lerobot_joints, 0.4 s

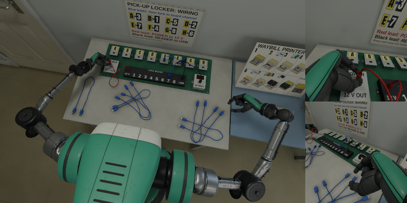R joints -1 73 35 88 121 -89 -11, 420 -435 221, -19 60 -78, 93 35 4, 11, tips 15 28 124, 15 66 125, 7 43 74, -10 40 66, -21 40 59. L joints 75 70 -78 91 95 -22 43, 633 288 88, 23 -69 -69, -96 -29 -4, 2, tips 15 -33 124, 17 -56 126, 7 -45 63, -10 -42 56, -22 -42 51. Torso joints 207. Base. Camera 98 -89 1061, 31 6 -95, 17 -98 0
{"right_j1.pos": -1.5, "right_j2.pos": 72.7, "right_j3.pos": 35.0, "right_j4.pos": 88.2, "right_j5.pos": 120.6, "right_j6.pos": -89.1, "right_j7.pos": -10.7, "right_grip.pos": 12, "right_thumb_x.pos": 14.9, "right_thumb_y.pos": 28.2, "right_thumb_z.pos": 124.2, "right_index_x.pos": 15.2, "right_index_y.pos": 65.7, "right_index_z.pos": 125.4, "right_middle_x.pos": 6.7, "right_middle_y.pos": 43.4, "right_middle_z.pos": 74.1, "right_ring_x.pos": -9.7, "right_ring_y.pos": 40.1, "right_ring_z.pos": 65.9, "right_little_x.pos": -21.0, "right_little_y.pos": 39.6, "right_little_z.pos": 59.5, "left_j1.pos": 74.8, "left_j2.pos": 70.5, "left_j3.pos": -77.6, "left_j4.pos": 91.1, "left_j5.pos": 94.6, "left_j6.pos": -21.6, "left_j7.pos": 43.3, "left_grip.pos": 3, "left_thumb_x.pos": 14.7, "left_thumb_y.pos": -32.8, "left_thumb_z.pos": 124.3, "left_index_x.pos": 16.6, "left_index_y.pos": -55.9, "left_index_z.pos": 126.2, "left_middle_x.pos": 6.8, "left_middle_y.pos": -44.7, "left_middle_z.pos": 63.0, "left_ring_x.pos": -9.7, "left_ring_y.pos": -42.5, "left_ring_z.pos": 55.9, "left_little_x.pos": -21.9, "left_little_y.pos": -41.7, "left_little_z.pos": 50.5, "t1.pos": 206.8, "forward.pos": 0.0, "left.pos": 0.0, "turn_left.pos": 0.0}

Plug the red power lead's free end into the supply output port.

{"right_j1.pos": -1.5, "right_j2.pos": 72.7, "right_j3.pos": 35.1, "right_j4.pos": 88.3, "right_j5.pos": 120.5, "right_j6.pos": -89.1, "right_j7.pos": -10.7, "right_grip.pos": 12, "right_thumb_x.pos": 15.0, "right_thumb_y.pos": 28.1, "right_thumb_z.pos": 124.2, "right_index_x.pos": 15.2, "right_index_y.pos": 65.5, "right_index_z.pos": 125.3, "right_middle_x.pos": 6.6, "right_middle_y.pos": 43.7, "right_middle_z.pos": 73.7, "right_ring_x.pos": -9.8, "right_ring_y.pos": 40.2, "right_ring_z.pos": 66.0, "right_little_x.pos": -21.1, "right_little_y.pos": 39.5, "right_little_z.pos": 59.1, "left_j1.pos": 73.4, "left_j2.pos": 70.5, "left_j3.pos": -77.8, "left_j4.pos": 90.8, "left_j5.pos": 95.1, "left_j6.pos": -19.4, "left_j7.pos": 44.7, "left_grip.pos": 0, "left_thumb_x.pos": 17.7, "left_thumb_y.pos": -41.8, "left_thumb_z.pos": 122.3, "left_index_x.pos": 17.1, "left_index_y.pos": -47.2, "left_index_z.pos": 123.3, "left_middle_x.pos": 6.8, "left_middle_y.pos": -44.7, "left_middle_z.pos": 63.0, "left_ring_x.pos": -9.8, "left_ring_y.pos": -42.6, "left_ring_z.pos": 55.7, "left_little_x.pos": -21.5, "left_little_y.pos": -41.7, "left_little_z.pos": 50.4, "t1.pos": 206.8, "forward.pos": 0.0, "left.pos": 0.1, "turn_left.pos": 0.0}
